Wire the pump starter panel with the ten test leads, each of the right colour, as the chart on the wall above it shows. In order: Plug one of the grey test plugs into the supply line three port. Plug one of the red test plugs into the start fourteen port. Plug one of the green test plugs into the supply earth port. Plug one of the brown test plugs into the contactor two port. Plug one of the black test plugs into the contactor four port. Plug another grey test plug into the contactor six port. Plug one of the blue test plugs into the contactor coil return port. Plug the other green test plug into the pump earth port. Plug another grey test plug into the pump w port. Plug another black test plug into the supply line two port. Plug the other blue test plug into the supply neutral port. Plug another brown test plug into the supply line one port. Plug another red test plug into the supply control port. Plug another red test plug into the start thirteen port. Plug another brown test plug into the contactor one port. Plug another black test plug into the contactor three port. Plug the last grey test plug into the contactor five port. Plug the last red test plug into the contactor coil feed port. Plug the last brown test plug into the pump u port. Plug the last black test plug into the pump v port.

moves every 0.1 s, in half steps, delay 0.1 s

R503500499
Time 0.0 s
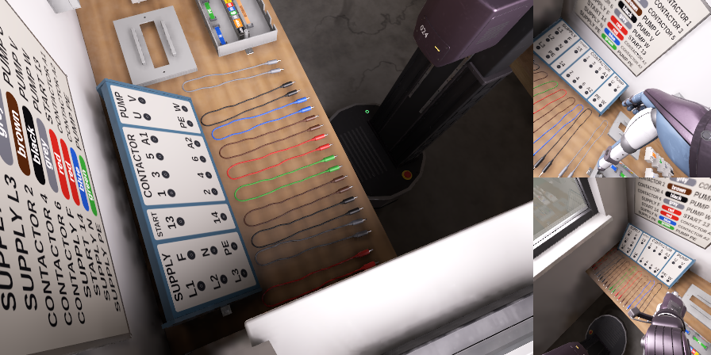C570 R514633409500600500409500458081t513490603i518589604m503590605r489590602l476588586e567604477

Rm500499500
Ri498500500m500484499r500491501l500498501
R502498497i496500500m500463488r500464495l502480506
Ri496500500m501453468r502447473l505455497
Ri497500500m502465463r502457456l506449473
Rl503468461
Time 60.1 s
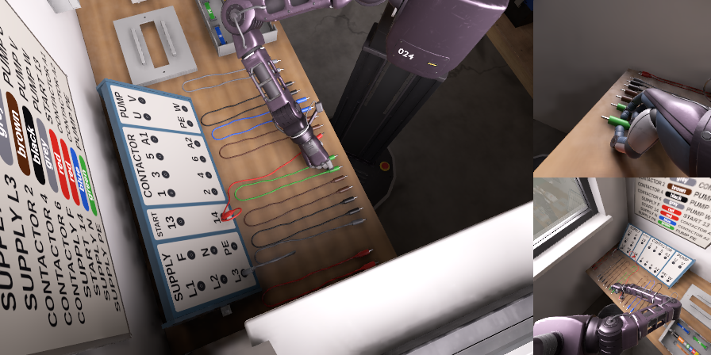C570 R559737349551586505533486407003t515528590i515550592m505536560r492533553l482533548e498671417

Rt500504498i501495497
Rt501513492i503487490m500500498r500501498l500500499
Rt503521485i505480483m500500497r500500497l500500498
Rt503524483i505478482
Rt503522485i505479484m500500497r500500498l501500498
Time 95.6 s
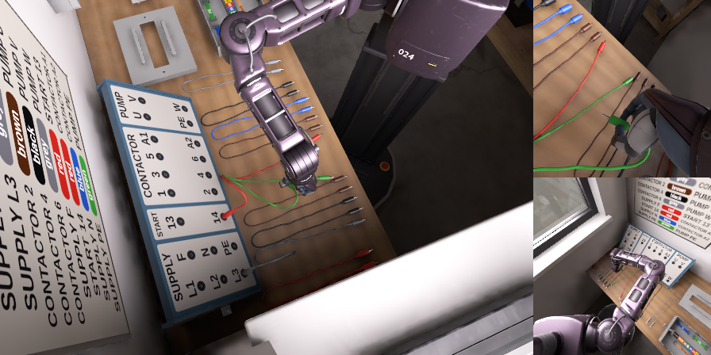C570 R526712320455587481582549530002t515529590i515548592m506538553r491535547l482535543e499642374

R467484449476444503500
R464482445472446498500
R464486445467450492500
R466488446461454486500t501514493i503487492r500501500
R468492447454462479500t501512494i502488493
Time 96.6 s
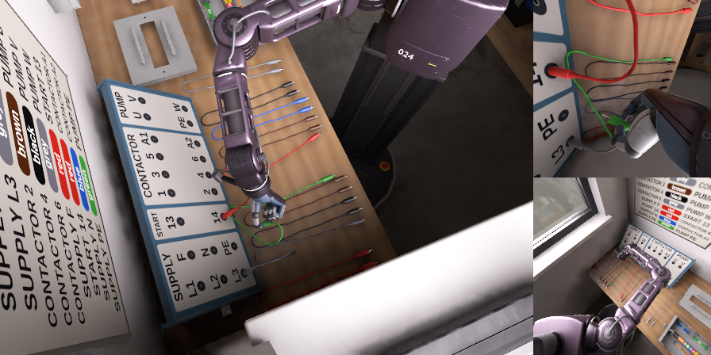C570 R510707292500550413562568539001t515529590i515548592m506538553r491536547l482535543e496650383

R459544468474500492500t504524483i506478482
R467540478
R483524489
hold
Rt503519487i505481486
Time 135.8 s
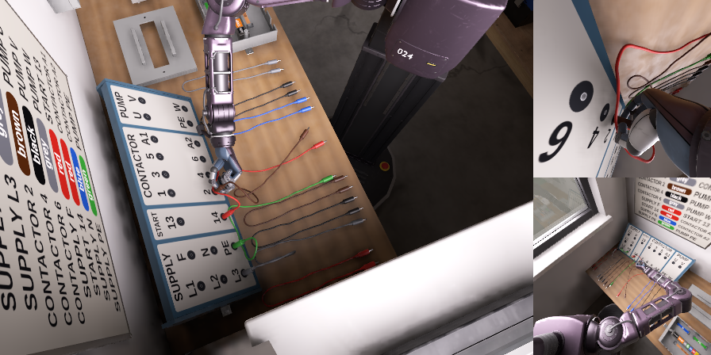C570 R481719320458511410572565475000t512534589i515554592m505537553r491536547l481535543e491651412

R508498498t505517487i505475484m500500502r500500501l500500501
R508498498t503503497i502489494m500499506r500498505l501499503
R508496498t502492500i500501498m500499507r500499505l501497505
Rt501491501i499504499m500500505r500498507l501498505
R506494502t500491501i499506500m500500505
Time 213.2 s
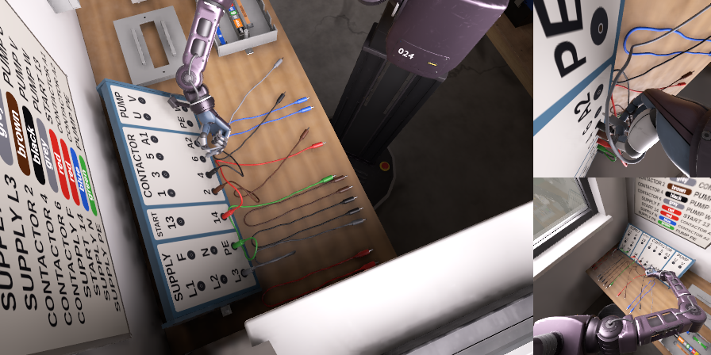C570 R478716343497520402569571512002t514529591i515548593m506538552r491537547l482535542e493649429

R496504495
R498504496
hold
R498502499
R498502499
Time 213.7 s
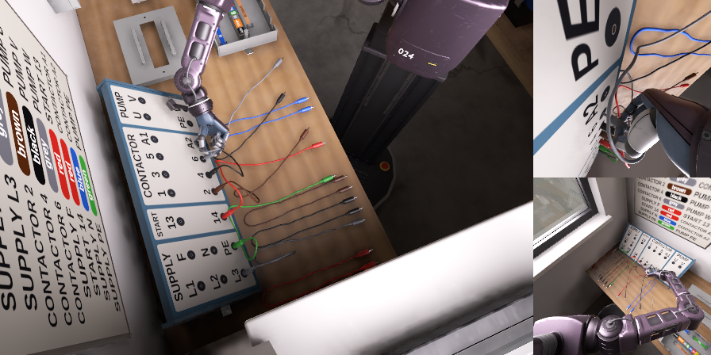C570 R476717343497519402568572512002t514529591i515548593m506538552r491537547l482535542e493651428

R498504499
R498504499t502516491i503485490
R497504498t503518489i504482488
R501498498t504521486i505479484
hold
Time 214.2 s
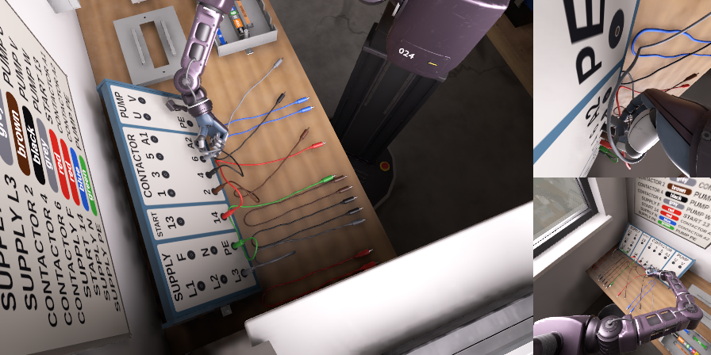C570 R476717342497519402569572512001t514529591i515548593m506538552r491537547l482535542e493652427

hold
hold
hold
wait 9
R497504501504502501500t504522485
R496506499508506503500t504523485i505478483
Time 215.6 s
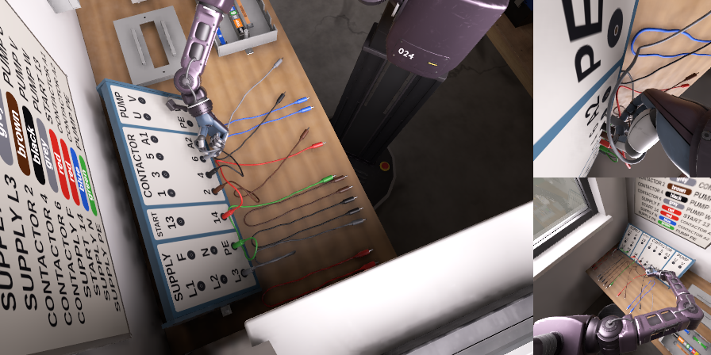C570 R476717342497520402569572512001t514529591i515548593m506538552r491537547l482535542e493651427

R494506501511510502500t505525482i506476480
R494506501511510502500t506527479i507475477
R488508499511510502500t506528478i507474475
R483508496508508503500
R483506493506506502500
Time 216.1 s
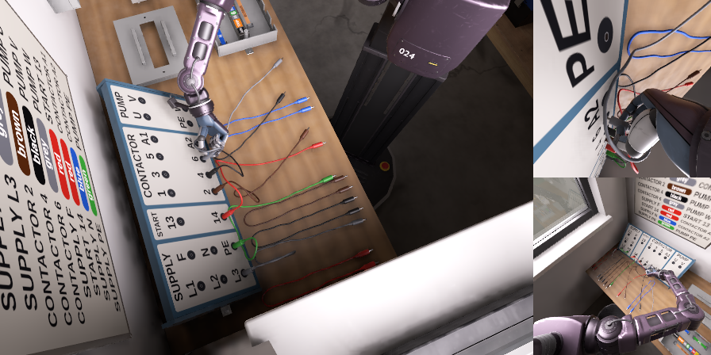C570 R475718343490527404568572513001t513530591i515549593m506538552r491537547l482535542e493650427

R479510491
R475512491503504502500
R472514491503504502500
R472514488503504502500
R472514488
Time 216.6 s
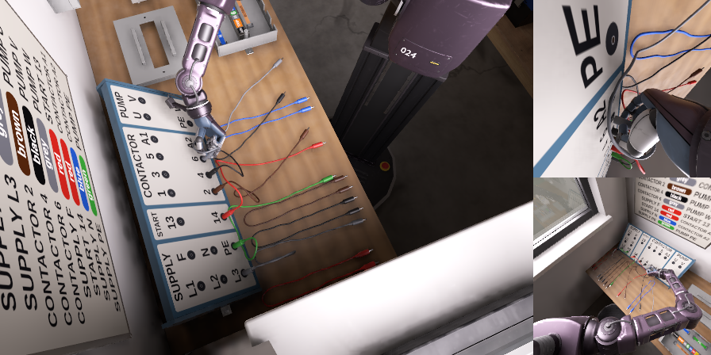C570 R472720342487530406569571514000t511534589i515553593m506538552r491537547l482535542e493651425

R478510490
R481510492t508523482
R495506497499500502500
R509502501496498502500
R511500502
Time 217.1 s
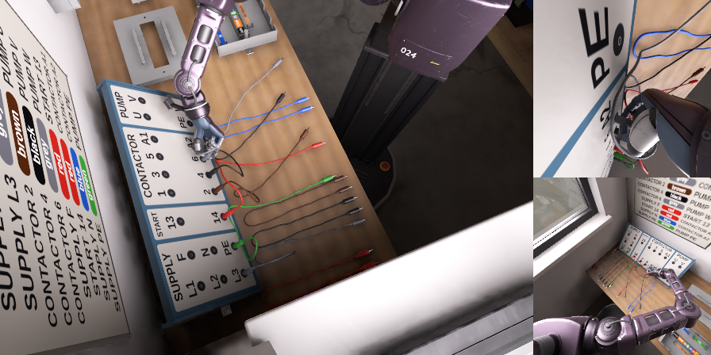C570 R472720342487530405569571513000t511534589i515553592m506538552r491537547l482535542e493651426

R509500501
hold
hold
Rt507522483i507472479m500500501l500499501
R507500500t504511493i504482489m500499504r500498503
Rt503496501i501497498m500498507r500498506l501498506
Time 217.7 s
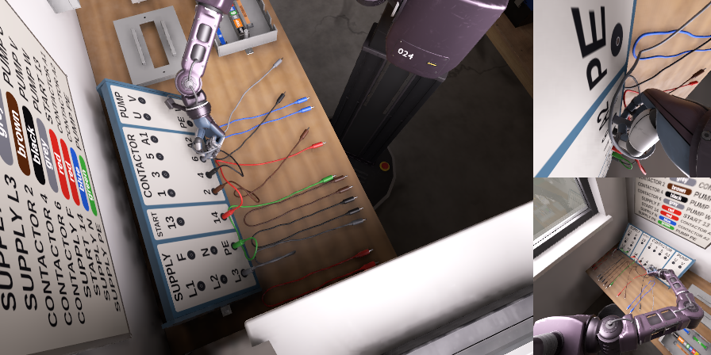C570 R473720342487529405568572513000t512533589i515552592m506538553r491537547l481535542e493651426

Rt502491501i500505499m500500505r500498507l501498505
Rt501492500i499506499m500500505
R501498498t501493500i499506500m500501504
Rt500497500i499502500r500500502l500500501
Rt500500501r500500501l500500501
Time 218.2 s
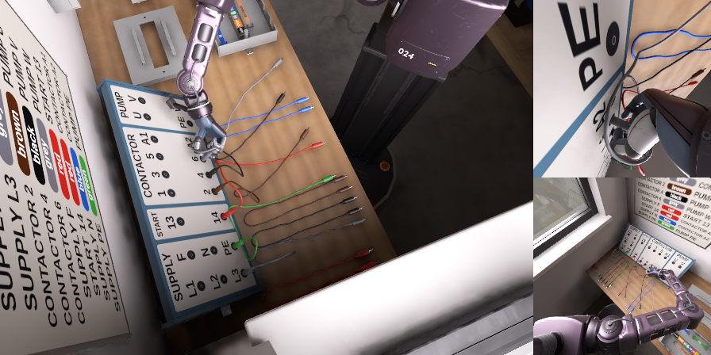C570 R473720342487529405568572513010t514523590i514556591m506536561r492534554l482533548e493651427

Rt500501500i500499500l500500502
R503498499m499500501
hold
R504496498m499500501
R505494503m500500501
R508490513
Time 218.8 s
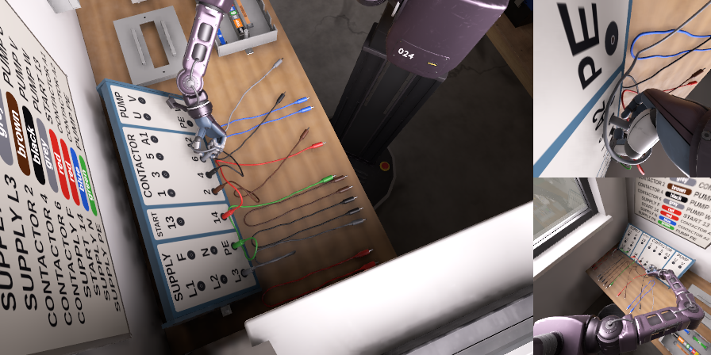C570 R474719343487529405568572513010t514523590i514556591m505537563r492534555l482533550e493650427

R515484524
R523474537
R528466552
R527462564
R526462573
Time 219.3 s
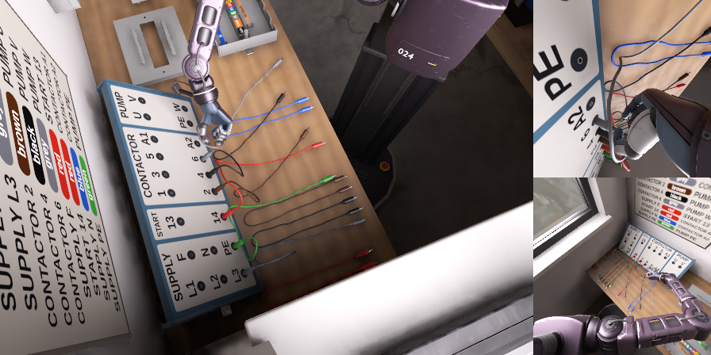C570 R478714351487529405568572513010t514523590i514556591m505537563r492534555l482533550e494644435

R527462575
R528454566
R530444549
R522428532502502497500
R508410520510506492500
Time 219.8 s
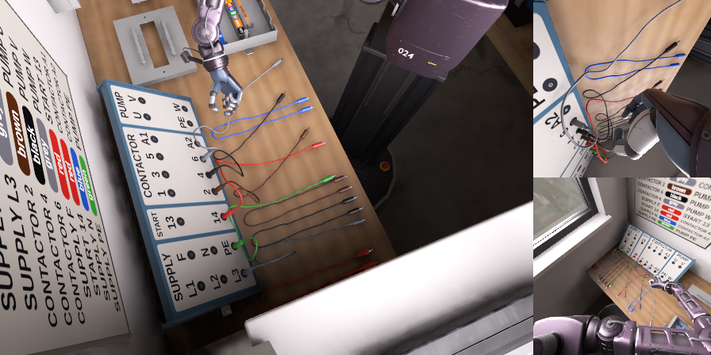C570 R485700368487529405568572513010t514523590i514556591m505537563r492534555l482533550e502627451

R496402514520512487500
R490412508530520479500e517446504
R489430505538528475500e508454491
R495448504542530473500
R504468505542530473500
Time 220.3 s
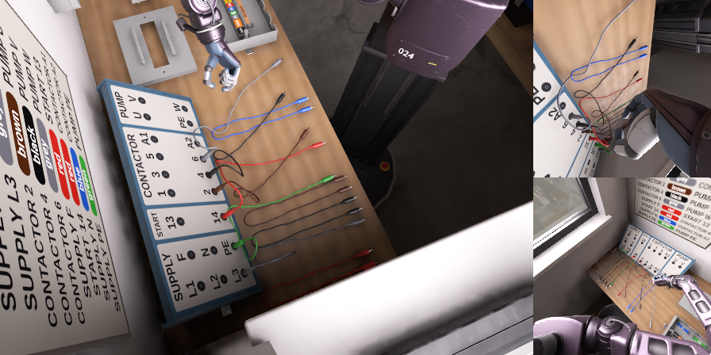C570 R483681371478556420582555516010t514523590i514556591m505537563r492534555l482533550e506613451

R512484508542532473500
R521498512542532473500
R532508514542530473500
R539522514542528473500
R542534516541528474500
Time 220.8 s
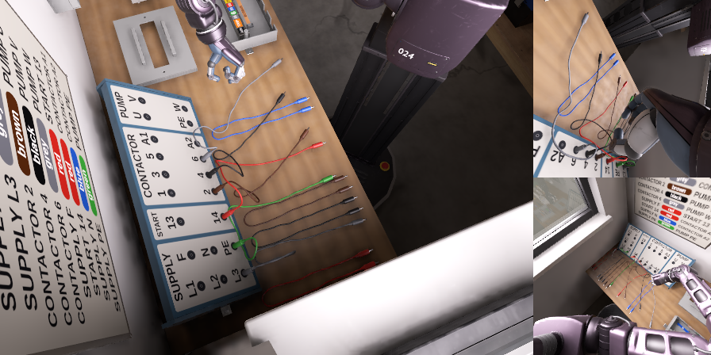C570 R487681375477582448594532509010t514523590i514556591m505537563r492534555l482533550e504607445

R537532513530522479500
R522518507515512491500
R508506503504504498500
hold
R501498498
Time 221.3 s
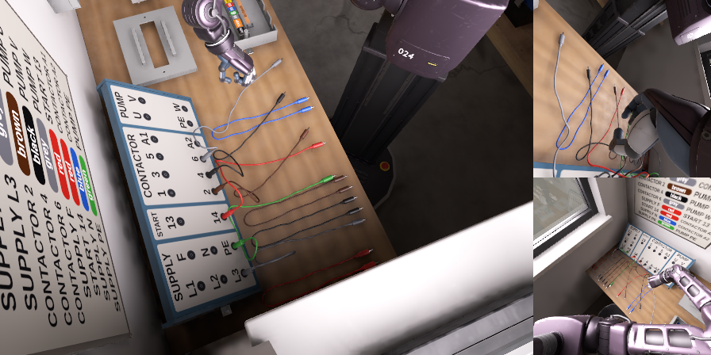C570 R493687378481592467598521502010t514523590i514556591m505537563r492534555l482533550e502606440

B500500501
B498500511
B496499528
B495499541
B495499543
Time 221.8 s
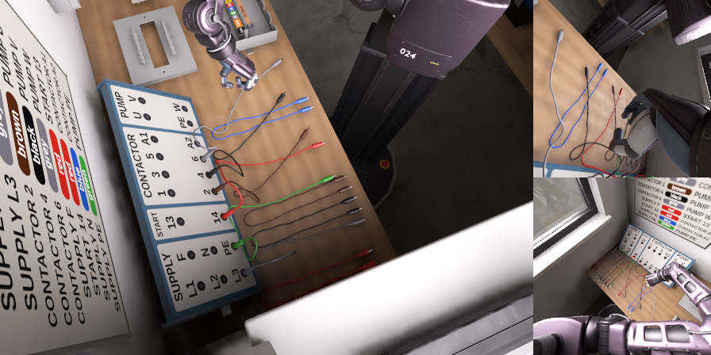C570 R495686371484592465597521509010t514523590i514556591m505537563r492534555l482533550e501606434

B496499531
hold
hold
hold
hold
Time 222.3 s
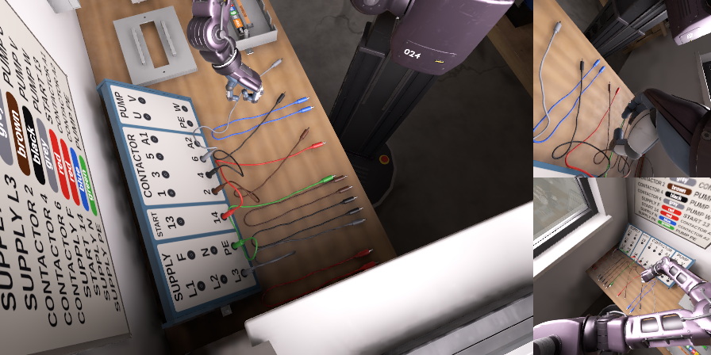C570 R498686366485592464597521514010t514523590i514556591m505537563r492534555l482533550e500606429

hold
R516514515514512493500
R530530534529524485500
R538540544539532478500
R540542545542534477500
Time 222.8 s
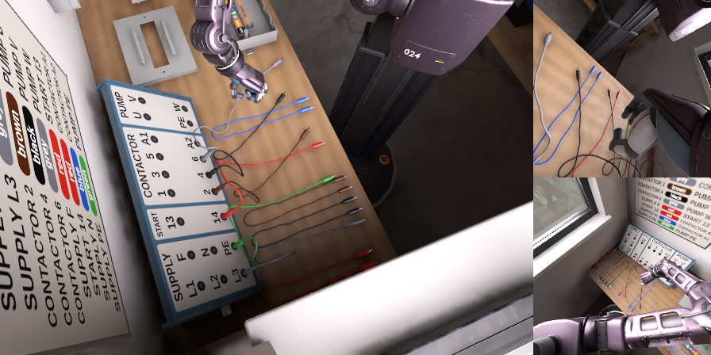C570 R501690370488597477599513506010t514523590i514556591m505537563r492534555l482533550e499606427

R540546545544534477500
R540548545544536477500
R538550544544536477500
R536554543543536475500
R535560542543534475500
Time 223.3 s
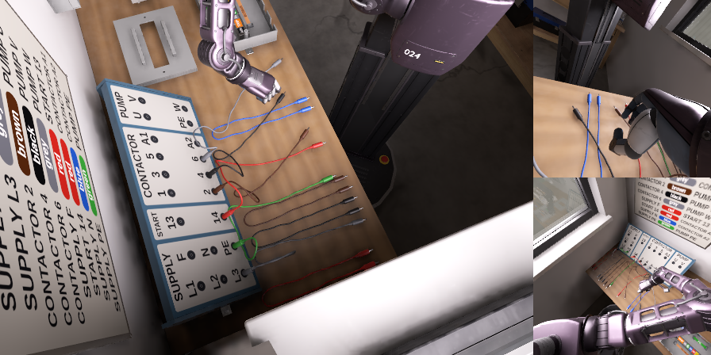C570 R511702383508599515597496477010t514523590i514556591m505537563r492534555l482533550e496611422

R534568539542534477500
R528576530537528481500
R519576522526522486500
R511552512514514493500
hold
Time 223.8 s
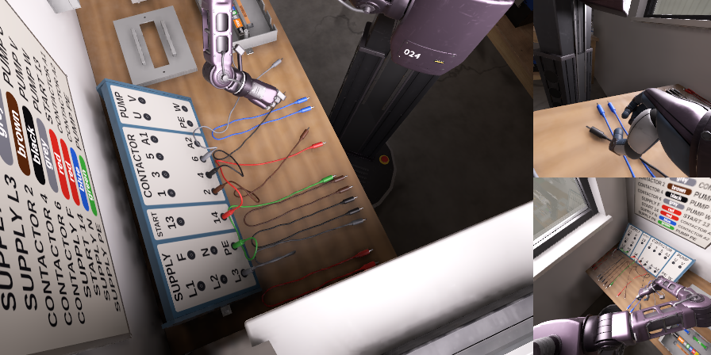C570 R518721393531586539586491451010t514523590i514556591m505537563r492534555l482533550e492635424

R503502499502500501500
hold
R501498498
hold
hold
R519526515500502500500
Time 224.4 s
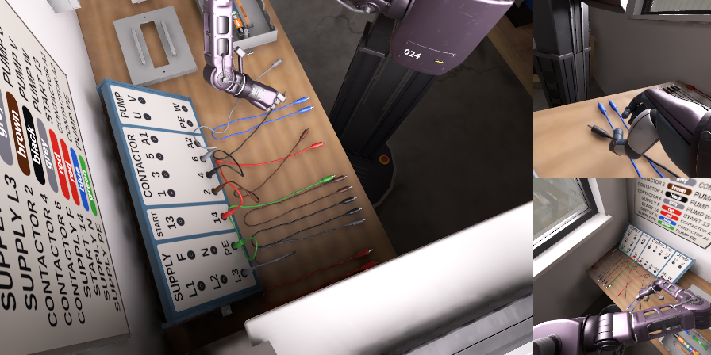C570 R518721393531586540586492451010t514523590i514556591m505537563r492534555l482533550e492635425

R534552528
R538564533500502500500
R528558526
R516548515
R510536507
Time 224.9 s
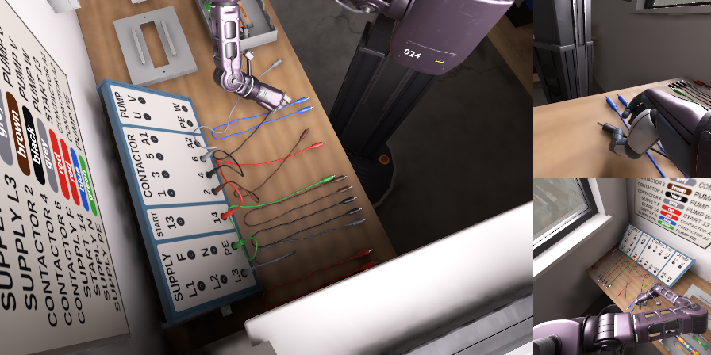C570 R524732398532586540586491449010t514523590i514556591m505537563r492534555l482533550e494645429

R504520501
hold
hold
Rt500505500i500495500
hold
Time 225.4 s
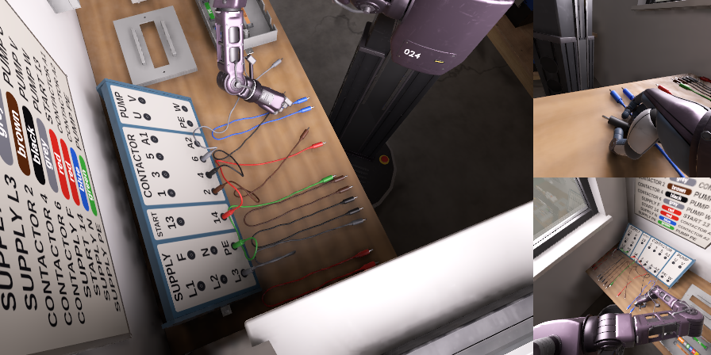C570 R525737399532586540586492449010t514523590i514556591m505537563r492534555l482533550e496651432

Ri501495500
Ri501495500
Ri501495500
Rt500501498i500496498m500500499
Rt501512493i502488492m500500497r500500498l501500498
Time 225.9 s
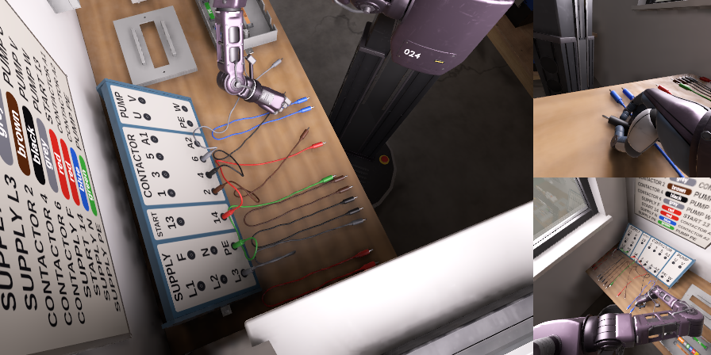C570 R525737399532586540586492449003t514527591i516549592m505537563r492534555l482533550e496651432

Rt503521486i504482485
Rt503522485i504480484m500500497r500500497
Rt504524485i504478483m500500497l501500498
Rt504522486i504479485r500500498
Rt503518489i504482488m500500497r500500498l500500498
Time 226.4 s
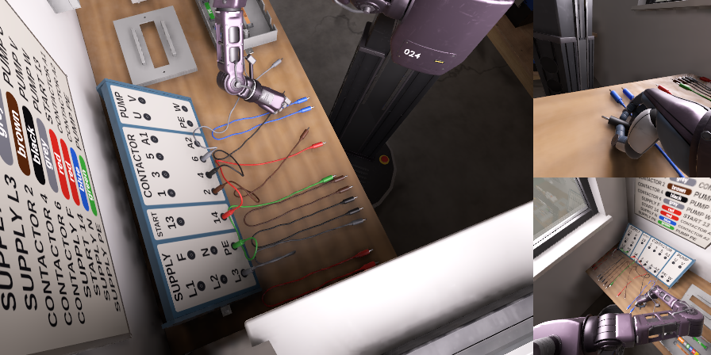C570 R525737399532586540586492449002t514529590i516549591m505537559r492534553l483533548e496651432

Rt502513492i503486491r500500498l500500498
Rt502511494i503489493m500500497r500500498
R502488497500502500500r500500498l500501498
R503464492m500500498r500501498
R506446480500512500500
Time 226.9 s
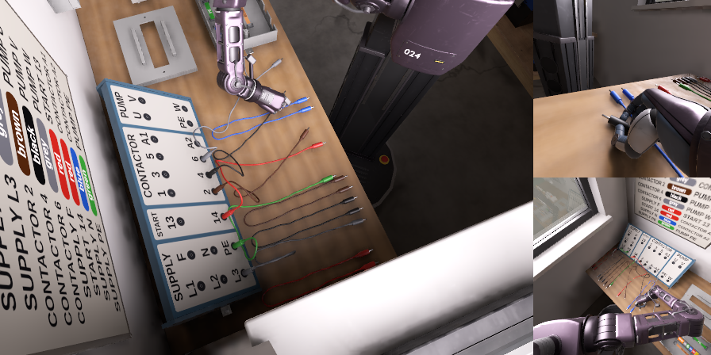C570 R525736399532586539586491449001t515529590i515548592m505537555r492534550l482533545e495650431

R509438461500526500500
R511448443500540500500m500501499r500501499l500501499
R511468433500548500500t501514493i503486491
R513494430500552500500t502516491i504484489
R513518430500550500500t502519489i504482487r500501499
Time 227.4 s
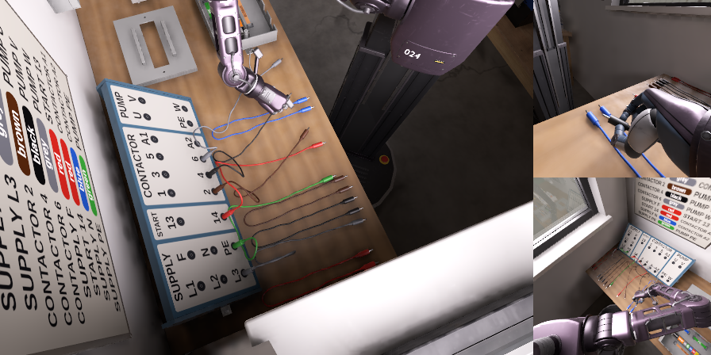C570 R527724388540586531571492430002t515528590i515548592m505538553r492535548l482535543e492633424

R515536438498538499500t503521487i505481485
R510548456498524499500t503523485i505479483
R506550473t504523484i506478482
R504544486t503522485i505479483
R504530493t503520487i505481485m500500499
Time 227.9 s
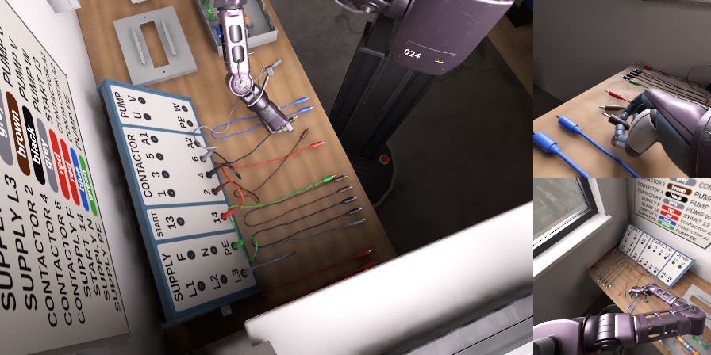C570 R530734375548586518549491413001t515529590i515548592m505538553r492536547l482535543e496653432

Rt502515491i504485489r499501499l500501499
Rt501510495i503489493
hold
Rt501511494
hold
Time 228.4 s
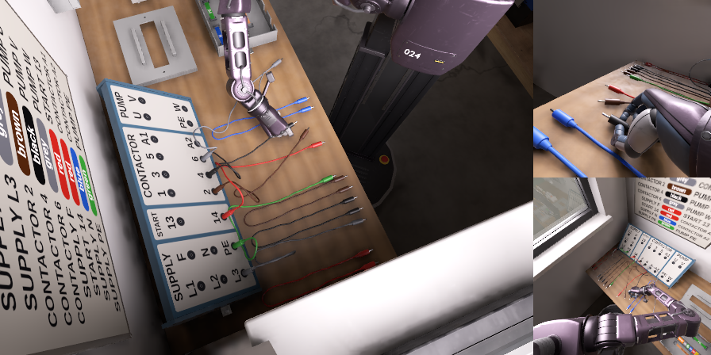C570 R530736375547586518549491413002t515528590i515548592m505538552r491537546l482536542e497655432

hold
hold
Rt501509496i502491495
R501498498t500503499i501497499
R501496498t500499500i500501500
Rt500497500i499503500
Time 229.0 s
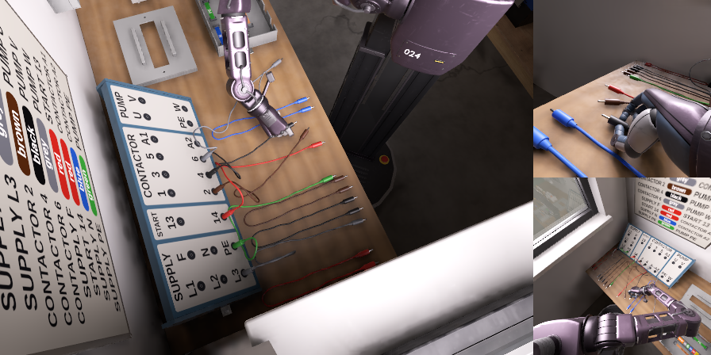C570 R530736375547586518549491413003t515528590i516549592m505538552r491537546l481536542e497655432

R502496501t500495500i499505500
R502494501t500494500i499507499m500499504r500498503l500499501
R501490498t499498500i499505499m500499507r501497504l500499503
R503480499m500499507r500499504l501498506
R508452506m500500505r500500503l501499503
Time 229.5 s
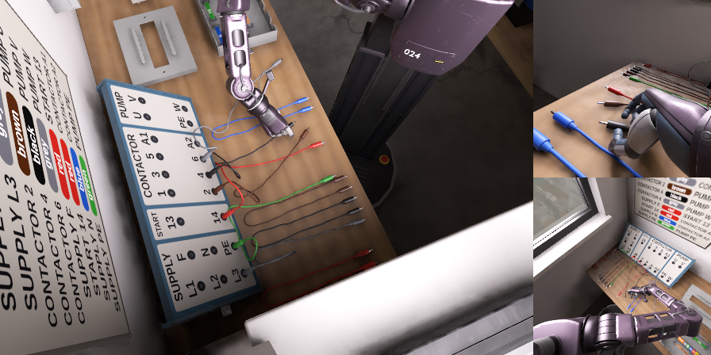C570 R530734375547586518549491413011t515523590i514556591m505536557r492534549l481535544e496653432

R521424512m500500504r500501504
R540414526500502500500l500500501
R553418543500504500500r500500502l500500502
R556430561498508499500r500500501
R550444576498508496500
